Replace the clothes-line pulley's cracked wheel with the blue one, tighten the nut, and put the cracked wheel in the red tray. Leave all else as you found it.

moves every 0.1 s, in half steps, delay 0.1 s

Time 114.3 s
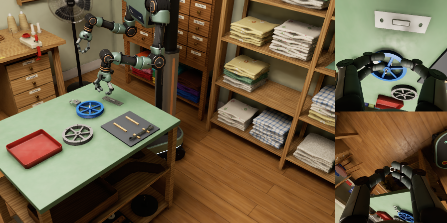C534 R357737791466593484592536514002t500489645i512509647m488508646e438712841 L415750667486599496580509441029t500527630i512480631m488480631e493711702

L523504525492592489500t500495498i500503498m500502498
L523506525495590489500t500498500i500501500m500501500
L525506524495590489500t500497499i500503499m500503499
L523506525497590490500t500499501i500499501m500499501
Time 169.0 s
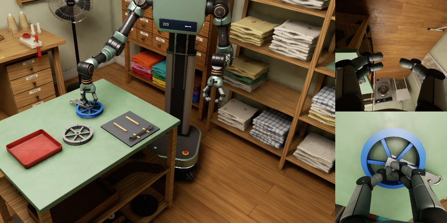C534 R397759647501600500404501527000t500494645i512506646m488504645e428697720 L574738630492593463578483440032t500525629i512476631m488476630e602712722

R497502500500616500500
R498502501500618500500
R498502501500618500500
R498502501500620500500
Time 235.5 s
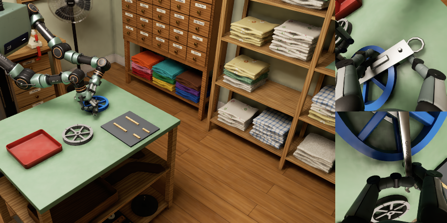C534 R398767636521597492598478496000t500528604i512532645m488537647e309723654 L385763673456568440450537578077t500548645i512456646m488453646e338716739

R534500500502462499500i500501502 L500516510t500485500
R533498501500464500500m500494499 L500508510m500537492
R521496502500478500500 L499508508t500485500m500537492
hold
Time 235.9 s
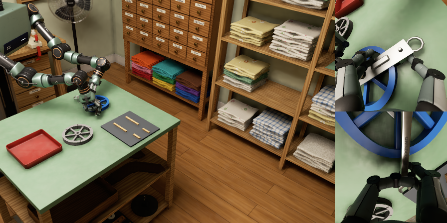C534 R404767635523597498595478521000t500528605i512533647m488525645e313718650 L386762674458568440448536577073t500546646i512456646m488456646e337718740

R498498501 Lm500533493
hold
L498498501500500500500t500488499m500533494
hold
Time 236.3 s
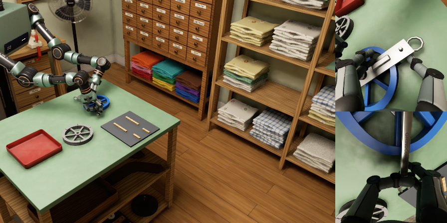C534 R406767635523597499595478524000t500528605i512533647m488524645e314718650 L386762674458568439446535577071t500545646i512456646m488457646e337718740

Lt500489499m500529494
Lm500525494
Lm500523495
Lt500490499m500522495
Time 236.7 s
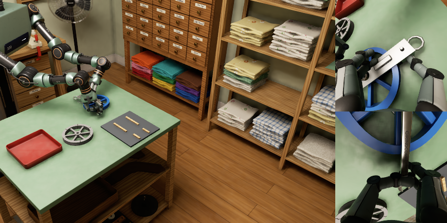C534 R406767635523597499595478524000t500528605i512533647m488525645e314718650 L386761674458568440448537577068t500544646i512456646m488463646e337717740

R498496501500498500500 L495498506505492506500m500521496
R500494500500494500500 L493492510508486511500m500519496
R502484499499492498500 L494474509507486510500t500491499m500518497
R503470498499492498500 L497454507t500492499m500516497
R503450498 L501440504m500514497
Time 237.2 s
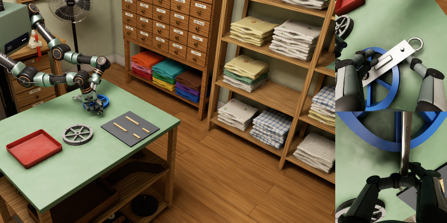C534 R406766636523597500594478528000t500528605i512533647m488525646e315717650 L385760674457568440444532576066t500543645i512456646m488464647e336719740

R500434500502498499500 L501440504t500496500m500503499
R498428501502502499500 L509456516504496495500t500506501m500484502
R498430497502508499500 L527472537507496483500t500509501m500480502
R493444480504528499500 L548482569511494467500m500484501
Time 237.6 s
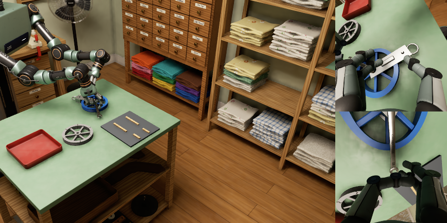C534 R407754635523597501593477529000t500528605i512533647m488523645e316715649 L386749676459569440442531575057t500538645i512456646m488472645e336718740

R486462463509552499500 L559482595517492455500
R480478448512572496500 L557478617523490446500m500496500
R477486440515584494500 L540476624526490444500
R475492434517590493500 L516478632528492443500
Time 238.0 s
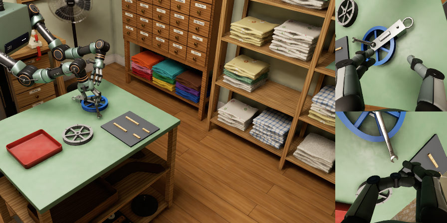C534 R405746629525597498597475497000t500528605i512533647m488523645e316714646 L398746694485584447448539576072t500545646i512456646m488456646e334723747

R475494434519590492500 L494478635527494446500
R476498436517590490500 L471480634528494450500
R477500438519590489500 L453482630529492454500
R476504436521590488500 L440484625528492457500
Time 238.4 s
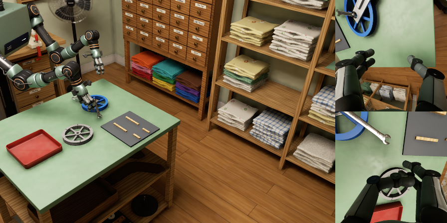C534 R400745615528596493573474437000t500528605i512533647m488523645e312717638 L399741722522591464459542581073t500545646i512456646m488455646e323734759

R476506436519590486500 L435486618528494460500
R479508436519590486500 L440488598524496468500
R479512436521590485500 L452492577518496477500
R479514441521582485500 L473494544511498487500
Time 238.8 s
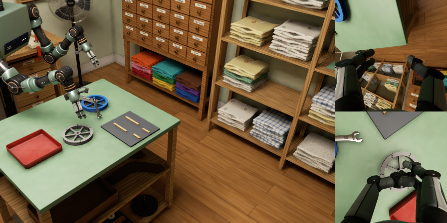C534 R396746601530594488517482403000t500528605i512533647m488523645e307720630 L387738746549586483467536587073t500545646i512456646m488455646e305742779

R480514445518574484500
R484510457515558487500
R488508469510542490500 L499500498
R493502483505524494500
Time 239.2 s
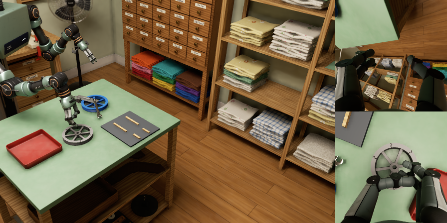C534 R392749590533593484465496406000t500528605i512533647m488523645e302721624 L384738752554583487468534588073t500545646i512456646m488455646e300741787

hold
hold
R498498501500500500500
hold
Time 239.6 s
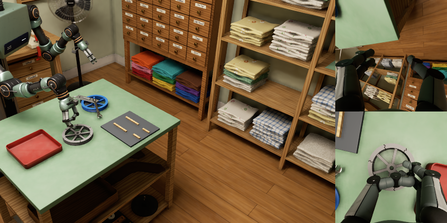C534 R392750588533593483455500411000t500528605i512533647m488523645e301721623 L384738752553584487468534588073t500545646i512456646m488455646e300741787

Rt500494510i500506501m500506502
Rt500465535i500526501m500529504
Rt500416540i500546495m500557496
Rt500384512i500557484m500562487
Rt500407490i500543483m500548483
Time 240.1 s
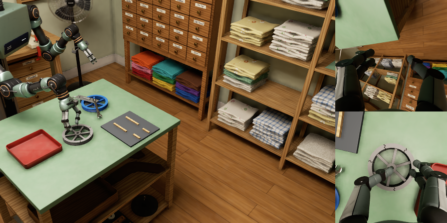C534 R392750588533593483455500411070t500476647i512565647m488562648e301721623 L384738752553584487468534588073t500545646i512456646m488455646e300741787

Rt500446479i500527485m500530483
Rt500478485
hold
Rt500499499i500500499m500499500
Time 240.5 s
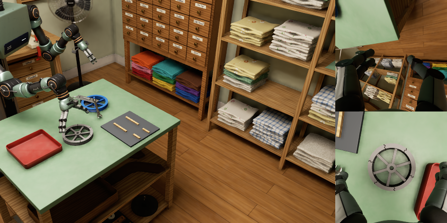C534 R392750588533593483455500411126t500401628i512601630m488601630e301721623 L384738752553584487468534588073t500545646i512456646m488455646e300741787

R498516501500504500500i500499501m500498502
R498540501500510500500t500500501i500500499m500499501
R498560501t500503502i500497502m500497502
R498568501500504500500t500510507i500491506m500491506
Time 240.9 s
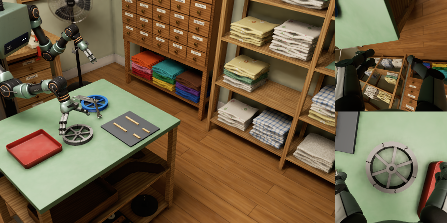C534 R392755588532593482451500413126t500400628i512600630m488599631e301722624 L384738752553584487468534588073t500545646i512456646m488455646e300741787

R498562501t500502501i500499500m500501499
R498552501i500500499m500501499
R498528501i500502499
R497510500t500498499i500501499
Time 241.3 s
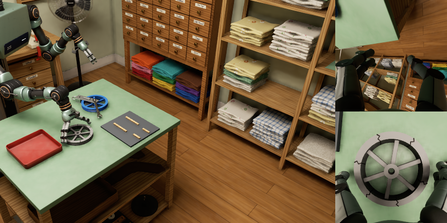C534 R392768588532593482451500413126t500403630i512596633m488597632e299724626 L384738752553584487468534588073t500545646i512456646m488455646e300741787

hold
hold
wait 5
Rt500506505i500494504m500494503
Rt500512510i500488509m500488508
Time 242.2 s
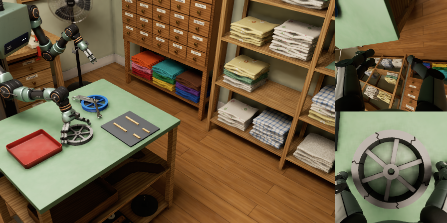C534 R392768588532593481451500413126t500402630i512595633m488597632e299725626 L384738752553584487468534588073t500545646i512456646m488455646e300741787

Rt500512509i500488508m500488508
Rt500507505i500492505m500489507
Ri500496502m500499501
Rt500508504i500493503m500496501
R498498501t500514507i500489505m500492503
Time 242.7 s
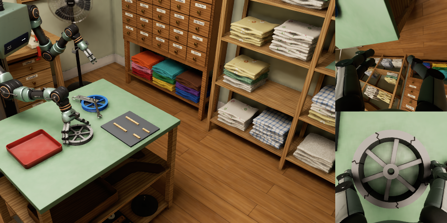C534 R392768588532593481451500413126t500412637i512586639m488587639e299725626 L384738752553584487468534588073t500545646i512456646m488455646e300741787

Rt500517508i500486506m500489505
hold
Ri500486506
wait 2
R497474500
R497450500
R500430500
R497426500
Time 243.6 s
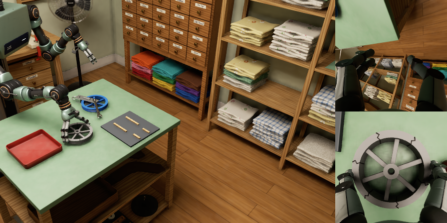C534 R392764587532593481451500413126t500413638i512585640m488586639e299724625 L384738751553584487468534588073t500545646i512456646m488455646e300741787

R488418494500506500500
R474424484500512500500
R443440462500526500500
R412460440500542500500
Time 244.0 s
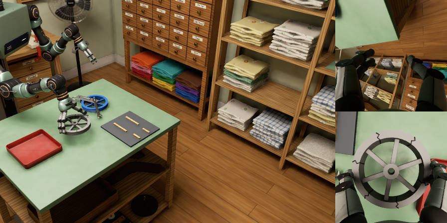C534 R389749586532593480447500415126t500413638i512585640m488586639e300722622 L384738752553584487468534588073t500545646i512456646m488455646e300741787

R396480432500548500500
R393488427500552500500
R393498427501552502500
R398506431501550502500
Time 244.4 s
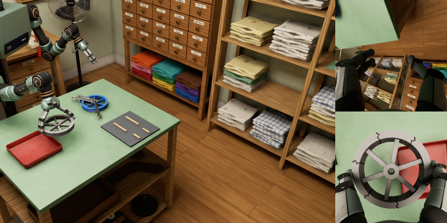C534 R370743572524593471423500437126t500413638i512585640m488586639e287723611 L384738751553584487468534588073t500545646i512456646m488455646e300741787

R399514432500548500500
R408520438500544500500
R434528456500532500500
R466532477500516500500i500485507
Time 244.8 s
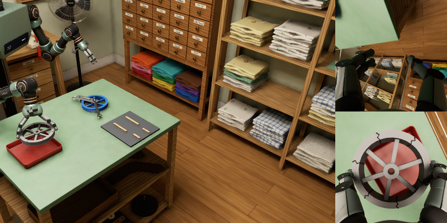C534 R349746558513593465406500466126t500413638i512585640m488586639e270720599 L384738751553584487468534588073t500545646i512456646m488455646e300741787

R488522494
hold
hold
R497496502
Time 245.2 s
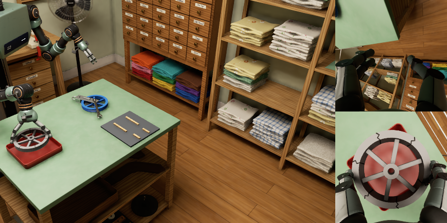C534 R345751555510593464404500473126t500413638i512585640m488586639e266720597 L384738751553584487468534588073t500545646i512456646m488455646e300741787

hold
hold
hold
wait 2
R500496503500502500500
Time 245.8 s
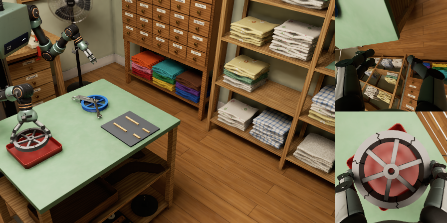C534 R345751555510593464404500473126t500413638i512585640m488586639e266720597 L384738751553584487468534588073t500545646i512456646m488455646e300741787

hold
hold
hold
R498514504497506500500
R498532504494510499500
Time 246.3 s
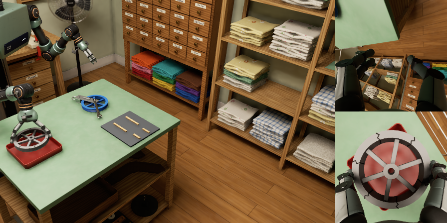C534 R345751555510593464403500474126t500413638i512585640m488586639e266720597 L384738751553584487468534588073t500545646i512456646m488455646e300741787

R498544504
R500544503497504500500
R498542501
R498540501
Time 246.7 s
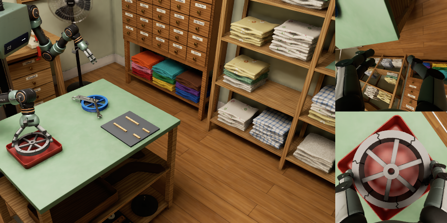C534 R345760555508592461402500479126t500413638i512585640m488586639e266724601 L384738751553584487468534588073t500545646i512456646m488455646e300741787

R498532501
R498522504
R498510504
R498502501
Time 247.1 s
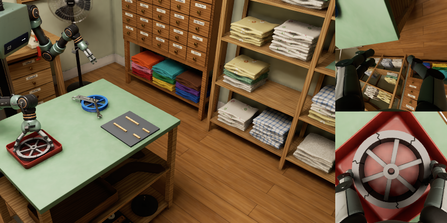C534 R345767555508592461402500479126t500413638i512585640m488586639e266726604 L384738751553584487468534588073t500545646i512456646m488455646e300741787

hold
hold
Lt500501500i500499500
Lt500505501i500495501m500495501
Lt500511502i500486502m500486502
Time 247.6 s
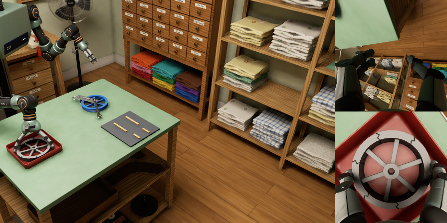C534 R345767555508592461402500479126t500413638i512585640m488586639e266726604 L384738752553584487468534588073t500546646i512455646m488455646e300741787

Lt500520501i500477501m500479501
Lt500523499i500477499m500480500
Lt500516499i500484498m500485499
Lt500508499m500490499
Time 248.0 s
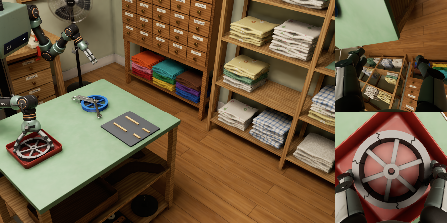C534 R345767555508592461402500479126t500413638i512585640m488586639e266726604 L384738752553584487468534588119t500569647i512431648m488433648e300741787

Lt500505499m500495499
Lt500503499
Rt500511505i500489505m500493503 Lt500496500i500504500m500504500
Rt500504502i500496502m500498501 Lt500488500i500512500m500512500
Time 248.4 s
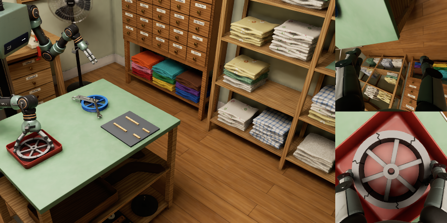C534 R345767555508592461402500479126t500413638i512586640m488586639e266726604 L384738752553584487468534588126t500575646i512427647m488426647e300741787

Rt500499499i500501499m500501499 Li500512500
Rt500498499i500502499m500502499 Lt500491499i500511499m500510499
Rt500497498i500503498m500503498 Lt500493499i500511499m500510499
Rt500496497i500504497m500504497 Lt500494500i500511500m500511500
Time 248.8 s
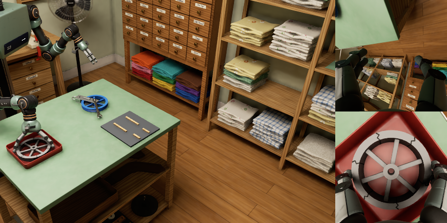C534 R345768555508592461402500479126t500410636i512588638m488588637e266726604 L384738751553584487468534588104t500562646i512442647m488440647e300742787

Rt500495495i500507494m500507496 Lt500494500i500512500m500512500
Rt500496497i500506496m500505497 Lt500493500i500513495m500512498
Ri500504497 Lt500492500i500512492m500512494
Lt500492500i500514485m500512488
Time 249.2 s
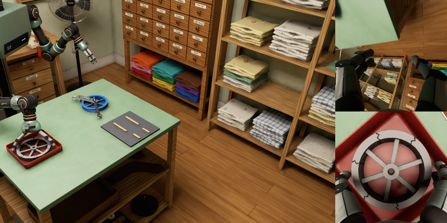C534 R345768555508592461402500479126t500405632i512594634m488594634e266726604 L384738751553584487468534588080t500554646i512457644m488455646e300741787

Lt500491498i500512488m500512486
Lt500491495i500511493m500511490
Lt500491491i500503498m500510495
Lt500490487i500504499m500503498
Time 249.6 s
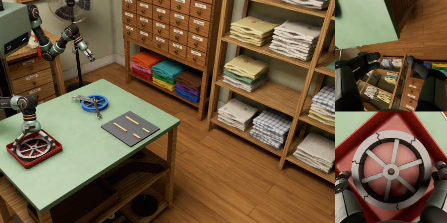C534 R345768555508592461402500479126t500405632i512594633m488594634e266726604 L384738751553584487468534588054t500542643i512472631m488470632e300741787

Lt500489488m500504499
Lt500490493m500502500
Lt500493497
Lt500503504i500502500m500501500
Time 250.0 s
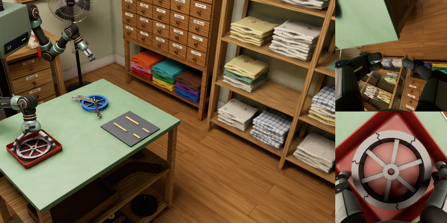C534 R345768555508592461402500479126t500405632i512594633m488594634e266726604 L384738751553584487468534588038t500529630i512475630m488475631e300741787

Lt500500502i500506498m500506498
Lt500497499i500501500m500501500
Lm500499500
hold
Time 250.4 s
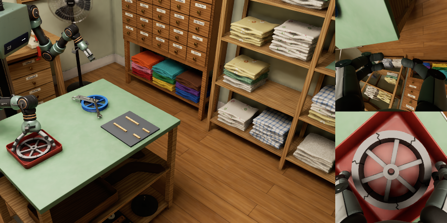C534 R345768555508592461402500479126t500405632i512594633m488594634e266726604 L384738751553584487468534588033t500528631i512478630m488478630e300741787

R498494501
R498472501
R498448501
R498430501
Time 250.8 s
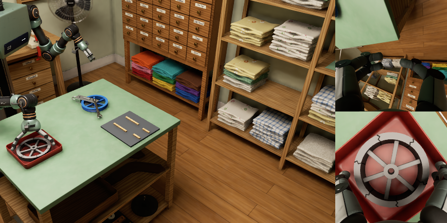C534 R345764555508592461402500479126t500405632i512594633m488594634e266725603 L384738751553584487468534588033t500526629i512476630m488475630e300742787

R499426506500498500500
R502420523502490499500
R502422548503480498500
R504434584504464495500
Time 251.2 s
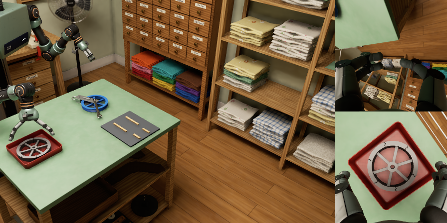C534 R346749558511592462403501474126t500405632i512594633m488594634e267721599 L384738751553584487468534588033t500526629i512476630m488475630e300741787

R504450611503452493500
R505462627501444492500
R508470630500442490500
R509480632497442490500
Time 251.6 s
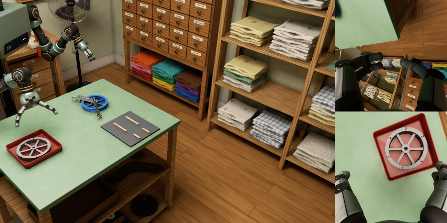C534 R347739581527591469418505443126t500405632i512594633m488594634e261722598 L384738752553584487468534588033t500526629i512476630m488475630e300742787

R508486635495442486500
R508494630492446486500
R508500620492450486500
R507504599493458487500
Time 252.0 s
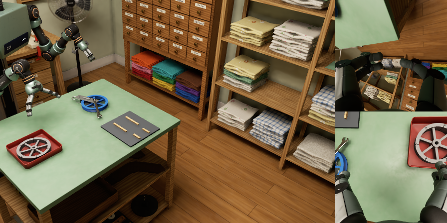C534 R349737608546587480447508415126t500405632i512594633m488594634e259732611 L384738751553584487468534588033t500526629i512476630m488475630e300742787

R505504568493470490500
R501502536
R499500513
R498498501
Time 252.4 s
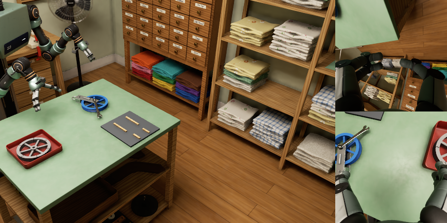C534 R351738620554583485464507407126t500405632i512594633m488594634e259741629 L384738752553584487468534588033t500526629i512476630m488475630e300742787

hold
hold
B500503497
B501509493
B502517487
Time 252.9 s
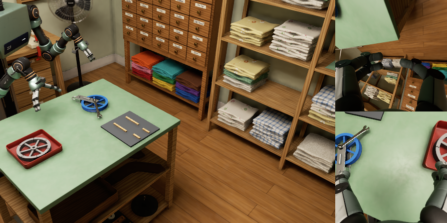C534 R350738620554583485463507407126t500405632i512594633m488594634e259741630 L384738751553584487468534589033t500526629i512476630m488475630e301741787

B503524481
B504530475
B504536470
B505543465
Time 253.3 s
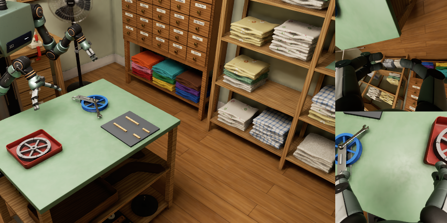C534 R349738624553583483459507409126t500405632i512594633m488594634e258741638 L389738753553584485473534590033t500526629i512476630m488475630e307741793

R500498503499498498500 B506548461
B508553457
R501498504500500500500 L501500504 B509557453
B509561450
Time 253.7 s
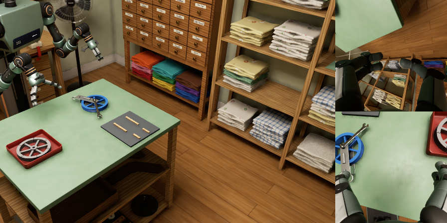C534 R345738631551583477450508414126t500405632i512594633m488594634e256741655 L400737756551584479483534593033t500526629i512476630m488475630e323742804

B510566446
B510569443
B511571441
R501498502 B511572440
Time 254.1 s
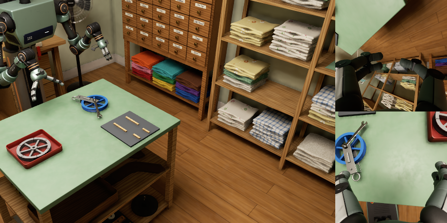C534 R343738643547583470437508423126t500405632i512594633m488594634e259741680 L416737757547584471497534594033t500526629i512476630m488475630e348741817

B512574439
B512576437
B512576437
B512574439
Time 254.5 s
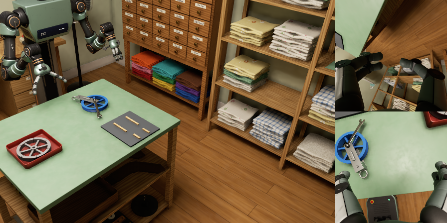C534 R342738656541583462424508435126t500405632i512594633m488594634e265741708 L434737755541584464514534593033t500526629i512476630m488475630e377741826

B512575438
B511572441
B510570442
B510567445
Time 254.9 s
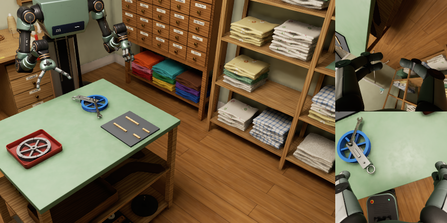C534 R343738669533583455414508450126t500405632i512594633m488594634e277741733 L452738751534584457530534589033t500526629i512476630m488475630e408741831

B510564447
B509559452
B508555455
B506548460
